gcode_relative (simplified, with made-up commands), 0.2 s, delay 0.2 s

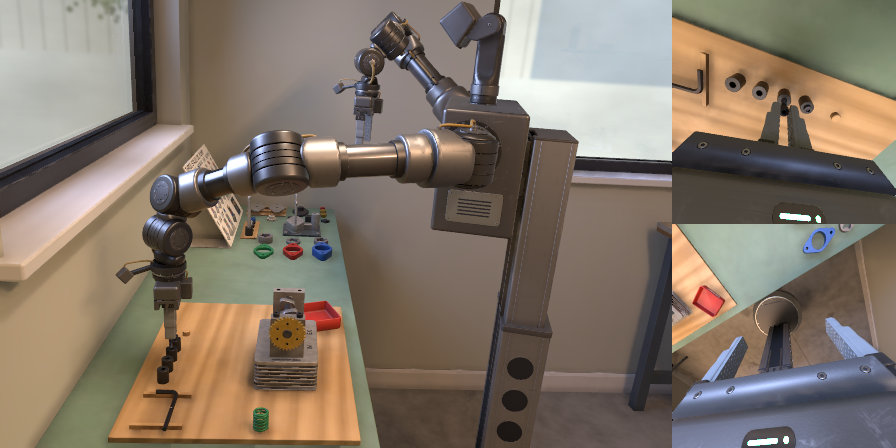R 353 -160 1273, 0 0 -100, 0 -100 0, 110. L 626 441 941, 0 0 -100, 37 -93 0, 12. Base. Camera 92 1431 1533, 19 -93 -30, -97 -22 6

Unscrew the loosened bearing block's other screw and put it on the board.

T2 G91 G1 X0.0 Y0.2 Z-5.0 A0.0 B0.0 C0.0 S0.2
